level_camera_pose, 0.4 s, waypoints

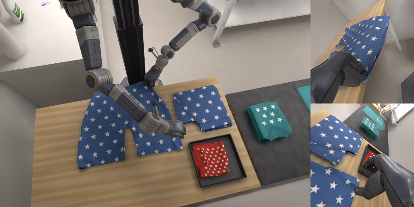R 99 885 242, -1 100 0, 99 1 13, 42, tips 15 19 124, 21 75 125, 4 75 125, -12 76 121, -28 77 109. L -30 1024 590, -12 98 -13, 66 18 73, 0, tips 15 -42 124, 22 -52 126, 4 -48 126, -13 -47 122, -28 -49 110. Base. Camera 1852, 1 92 40, 100 -1 0
R525721310499600500599501513042t500500500i500500500m500500500r500500500l500500500 L493756398488598487566518573000t500500500i500500500m500500500r500500500l500500500 B500500500

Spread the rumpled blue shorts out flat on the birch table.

Rt500499500m500501500 L489756403488599488568517571001t506461476i497526487m501513493r500499500l501499500 B524502513
